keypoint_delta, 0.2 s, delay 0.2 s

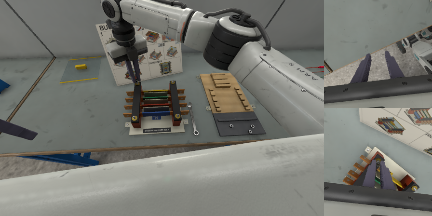R -120 366 387, 0 100 0, 84 0 54, 12. L -420 328 115, 0 100 0, 97 0 -26, 41. Base. Camera 469, 0 85 53, 100 0 0

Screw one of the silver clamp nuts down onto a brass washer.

R501504501510500507490500494 L500500500500500500500500500 B500500500
